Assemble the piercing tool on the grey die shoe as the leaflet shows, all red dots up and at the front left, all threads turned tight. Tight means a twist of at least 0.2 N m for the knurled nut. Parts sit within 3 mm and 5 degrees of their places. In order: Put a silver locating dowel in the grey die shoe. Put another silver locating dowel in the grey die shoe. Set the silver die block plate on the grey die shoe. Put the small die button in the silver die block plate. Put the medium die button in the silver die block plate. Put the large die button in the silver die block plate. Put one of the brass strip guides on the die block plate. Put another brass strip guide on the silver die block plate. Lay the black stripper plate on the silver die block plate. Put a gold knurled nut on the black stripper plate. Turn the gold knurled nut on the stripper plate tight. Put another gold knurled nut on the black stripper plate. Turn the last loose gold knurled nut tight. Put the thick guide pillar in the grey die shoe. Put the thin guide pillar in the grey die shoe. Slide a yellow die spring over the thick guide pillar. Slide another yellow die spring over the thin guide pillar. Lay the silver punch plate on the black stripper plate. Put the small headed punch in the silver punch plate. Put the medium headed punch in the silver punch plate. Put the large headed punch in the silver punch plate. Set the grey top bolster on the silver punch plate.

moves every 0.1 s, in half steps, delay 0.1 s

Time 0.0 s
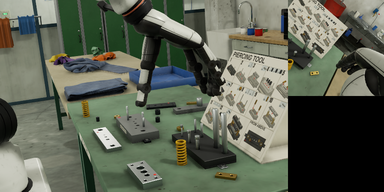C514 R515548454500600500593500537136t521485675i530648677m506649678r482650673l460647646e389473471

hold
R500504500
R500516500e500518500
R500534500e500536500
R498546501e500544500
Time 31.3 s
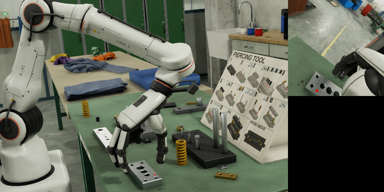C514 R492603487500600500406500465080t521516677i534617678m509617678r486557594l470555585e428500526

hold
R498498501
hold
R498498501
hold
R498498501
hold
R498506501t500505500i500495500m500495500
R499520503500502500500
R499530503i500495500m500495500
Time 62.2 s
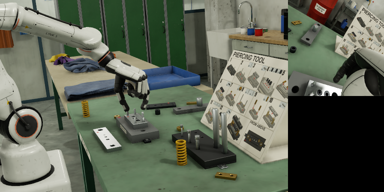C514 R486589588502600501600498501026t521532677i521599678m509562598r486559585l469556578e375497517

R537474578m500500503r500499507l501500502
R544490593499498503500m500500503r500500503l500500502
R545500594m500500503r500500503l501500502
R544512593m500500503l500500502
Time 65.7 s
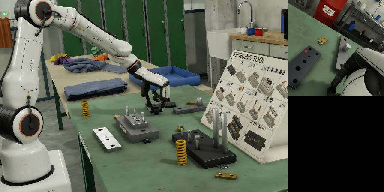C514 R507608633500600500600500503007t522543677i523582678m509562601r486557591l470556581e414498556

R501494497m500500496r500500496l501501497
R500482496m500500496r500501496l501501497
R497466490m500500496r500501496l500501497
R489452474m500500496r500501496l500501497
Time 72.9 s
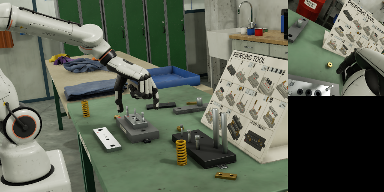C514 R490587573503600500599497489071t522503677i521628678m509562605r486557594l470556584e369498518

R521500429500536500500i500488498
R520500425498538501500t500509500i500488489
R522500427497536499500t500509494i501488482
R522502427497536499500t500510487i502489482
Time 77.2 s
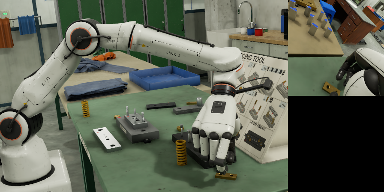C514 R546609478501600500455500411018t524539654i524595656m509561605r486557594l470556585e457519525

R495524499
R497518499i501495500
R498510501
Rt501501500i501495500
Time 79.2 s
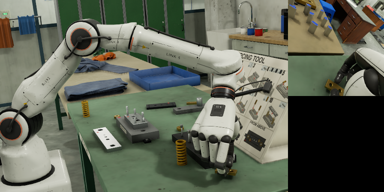C514 R546609478501600500455500411005t524546655i525583657m509561592r486558582l469558575e456518525

R484406528500476500500
R477412539498464501500
R472426547498456501500m500501499r500502498
R471446552501452502500
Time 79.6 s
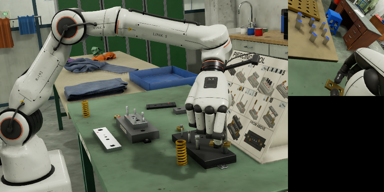C514 R543591483501600500472500404006t524546655i525583657m509563590r486560580l469559573e445509528

R469460553501452502500
R469472553500452500500
R469480553500452500500
R469484553502452499500
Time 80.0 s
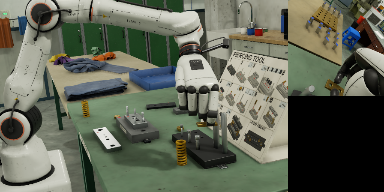C514 R537582495500600499509499400006t524546655i525583657m509564589r486561579l469559572e427499532

R470490551502452499500
R470494551502452499500
R470496551502454499500
R469496553502452499500
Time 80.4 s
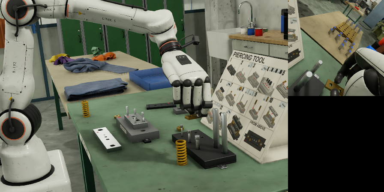C514 R530580507500600499545499411006t524546655i525583657m509564589r486561579l469559572e409494534

R469498553503452501500
R470498551503452501500
R470498551502452499500
R471498552502452499500
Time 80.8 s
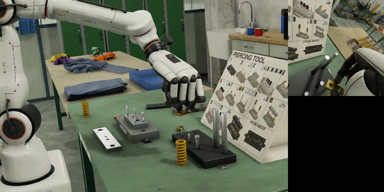C514 R524580518499600499575500433006t524546655i525583657m509564589r486561579l469559572e395493534

R472500551503452501500
R472500551503452501500
R472498551504452500500
R470498551504452500500
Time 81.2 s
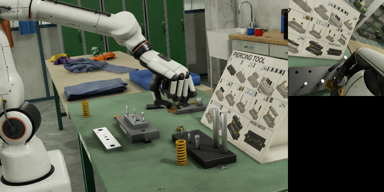C514 R518580530500600498594499466006t524546655i525583657m509564589r486561579l469559572e384494533

R471500550503452501500
R472500551504452502500
R473502553504452502500
R472500551505452501500
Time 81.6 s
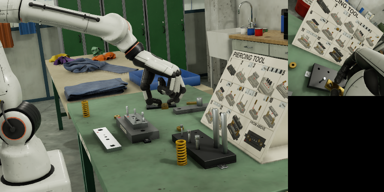C514 R511580542500600498600500502006t524546655i525583657m509564589r486561579l469559572e377495533

R471500552505452501500
R471502552504452502500
R472502554504452502500
R473502553504450502500
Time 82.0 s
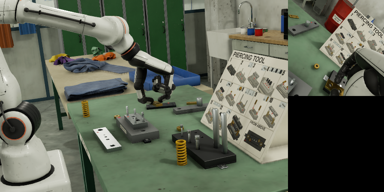C514 R505581553500600498592501539006t524546655i525583657m509564589r486561579l469559572e375495533

R472502551504450502500
R472502554505452504500
R472502554505452504500
R472502554504450502500
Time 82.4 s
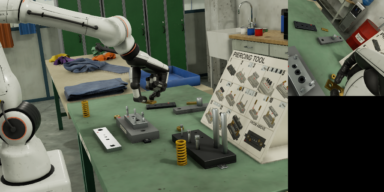C514 R499581565501600498571501570006t524546655i525583657m509564589r486561579l469559572e377495532

R473502553504450502500
R472502551505452504500
R472504551503452505500
R472502554502452503500
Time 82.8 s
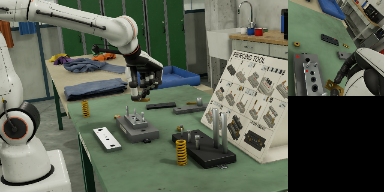C514 R492582577501600499540501591006t524546655i525583657m509564589r486561579l469559572e383494532

R472502554502450503500
R472502551502452503500
R472502551502452503500
R473506549502454503500
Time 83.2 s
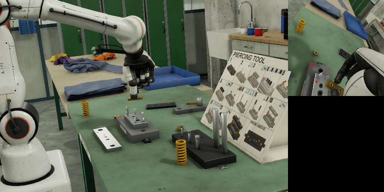C514 R486583589501600498504502600006t524546655i525583657m509564589r486561579l469559572e392493533

R477514544502460503500
R483522534502470503500
R490526518502484503500
R496522505502494503500
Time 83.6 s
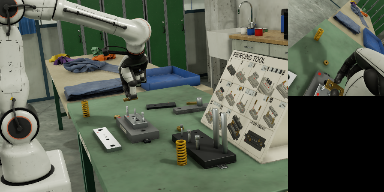C514 R481587598501600498474502596006t524546655i525583657m509564589r486561579l469559572e400493536

hold
hold
hold
hold
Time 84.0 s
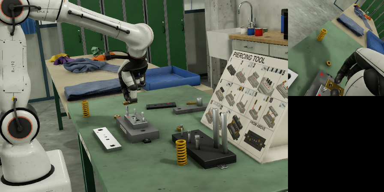C514 R481590599499600499471501596006t524546655i525583657m509564589r486561579l469559572e403493536

hold
hold
R501500497
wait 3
R500500500
R501504502
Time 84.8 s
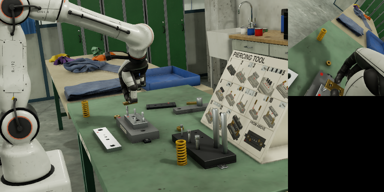C514 R481590599499600499471500596006t524546655i525583657m509564589r486561579l469559572e403493536

R501508502499500503500
R500506500
R500504500
R497506499
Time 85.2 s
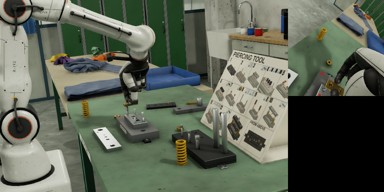C514 R481592599498600499471501596006t524546655i525583657m509564589r486561579l469559572e405494537

R497510499
R499510498
R501508497
R501510497
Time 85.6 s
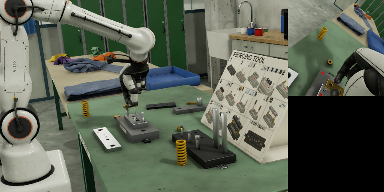C514 R481594599498600499471500596006t524546655i525583657m509564589r486561579l469559572e405494537

R499510498
R499510498
R499510498
R499510498
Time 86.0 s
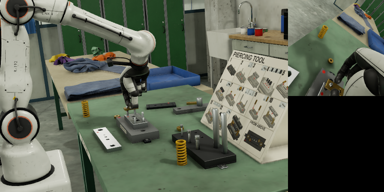C514 R481596599498600499471500596006t524546655i525583657m509564589r486561579l469559572e406494538

R499508498
R499508498
R500508500
R500510500
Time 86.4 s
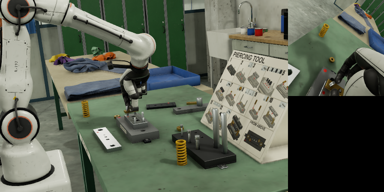C514 R481599599498600499471501596006t524546655i525583657m509564589r486561579l469559572e407494538

R499510498
R499510498
R499510498
hold
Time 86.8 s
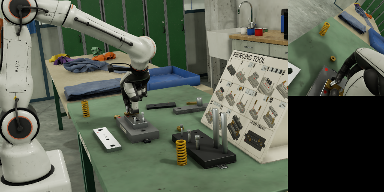C514 R481601599498600499471500596006t524546655i525583657m509564589r486561579l469559572e408494538

R499498498
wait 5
Rt501511495i502490495
Rt501504498i501496498
R499496498t500499500i500501500
hold
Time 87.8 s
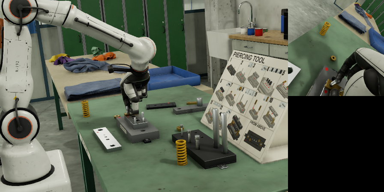C514 R481601599498600499471500596006t524546655i526583657m509564589r486561579l469559572e408494538

R499494498t500497500i500502500
R499494498t500495500i499507500m500499504r500499502l500499502
R500486500t499491500i498511499m500498509r500495505l501496504
R503474501t500495500m500497511r500497508l501497507
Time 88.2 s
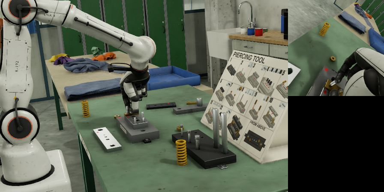C514 R481600599498600499471500596010t524543655i525586657m509564590r486561580l469559573e408494538

R510462508m500499510r500499505l501499504
R522458522500504500500i500501500m500500507r500500503l501500503
R546478542500508500500r500500503l501500502
R566500563500512500500l500500502
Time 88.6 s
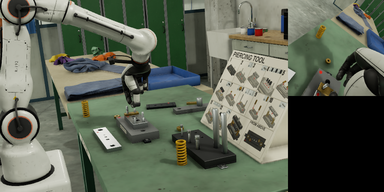C514 R484593602498600499472501596019t524538655i524595656m509561603r486558587l469556579e408494538

R574514573500514500500r500500503l500500502
R575514572501514497500m500501501r500500503l500500502
R575512572502514496500r500500503l501500502
R574512573504514495500r500500503l501500503
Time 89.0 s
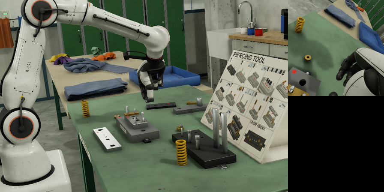C514 R499595617497600498481502598019t524538655i524595656m509562605r486557591l469556582e422498546

R572514571504514495500
R575514572504514495500
R575512572504514495500
R574512570504514495500
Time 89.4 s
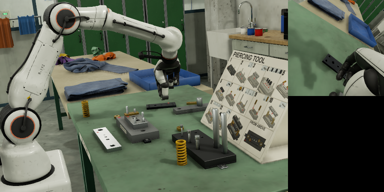C514 R516598633497600498492502600019t524538655i524595656m509562605r486557594l470556584e436506555

R572512571504514495500
R575512572504514495500
R575512572504514495500
R571514569504514495500
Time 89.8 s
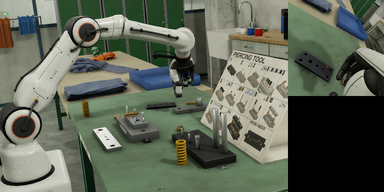C514 R532601649498600499502501600019t524538655i524595656m509562605r486557594l470556584e450519565

R563518558504512495500
R550524545504510495500
R527526526502506496500
R511524510
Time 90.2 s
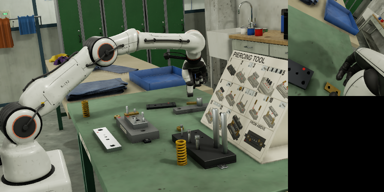C514 R546606662498600499511501599019t524538655i524595656m509562605r486557594l470556584e460537574

R503512501
hold
hold
R499498498
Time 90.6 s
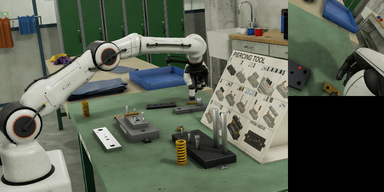C514 R547609663499600500512500599019t524538655i524595656m509562605r486557594l470556584e461540575

R499500498t500503499i500498500
R498510497502500499500t500505499i500495500
R500518496501500497500t500505500
R501522497i501495500
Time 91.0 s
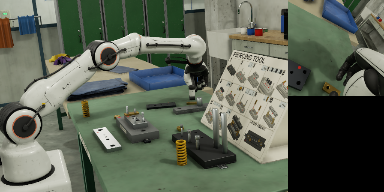C514 R547610663500600500512500599016t524540654i524593656m509562605r486557594l470556584e461539575

R499518498i501495500
R499510498t500502500i501495500
Rt500502500i500495500
Rt500503500i500495500
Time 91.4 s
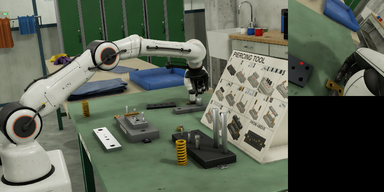C514 R548615663501600500512500599009t525544655i525587656m509562605r486557594l470556584e461539575

Rt500504500i500495500
Rt500504500i501495500
Rt500502499i500498499
Rt500506496i501494496m500500496r500500497l500500497
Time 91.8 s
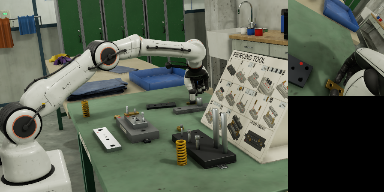C514 R548614663501600500512500599005t525546656i526583658m509562605r486557594l470556584e461539575

R498500497t501511494i502490494m500499495r500500496l501500496
Rt501512494i502489493r500500496
Rt501513495i502487494m500500495r500500496l501501496
Rm500500495r500500496
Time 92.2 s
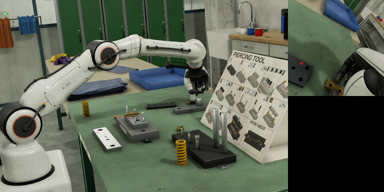C514 R548614663501600500512500599005t524546655i525583657m509561601r486557590l470556581e461539575

Rr500500496l501501497
Rm500500496r500501496l500501497
R498490497t502514494m500500496r499501496l500501497
R497476495502502499500
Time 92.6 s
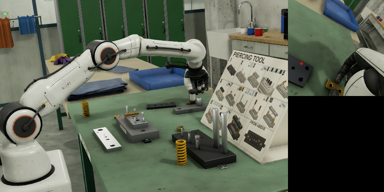C514 R548614663501600500512500599005t524546655i525582657m510562595r486558584l470557576e461539575

R492464486502512499500m500501496r499501497l500501497
R480464470500524500500
R472468456500534500500
R466476446500542500500m500501499r500502498l500501499
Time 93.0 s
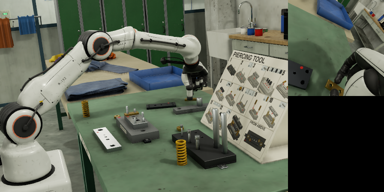C514 R545608659501600501525499597006t525546655i525582657m510563590r486558581l469559573e456530572

R462482444500546500500
R461484442500548500500
R462482444498548501500
R462484444497546499500
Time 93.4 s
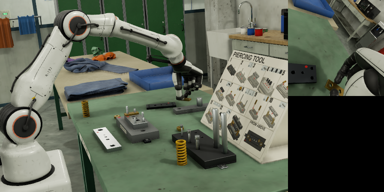C514 R537604647500600502558498582006t525546655i525582657m510564589r486560580l469559572e441511563

R464484447497544499500
R466484450497542499500
R468486449497542502500
R467486448497542502500
